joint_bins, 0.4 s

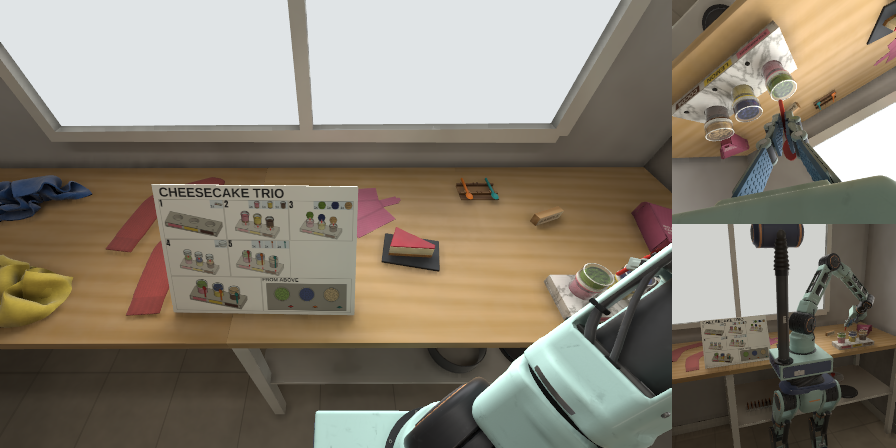R joints 58 34 -24 106 73 61 -107, 344 -465 1033, 71 1 -70, 22 95 24, 7. Torso joints 400. Base. Camera -1 135 1535, 67 0 -74, 0 -100 0

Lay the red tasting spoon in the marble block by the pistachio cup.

146 145 135 128 135 128 50 8 128 128 128 128
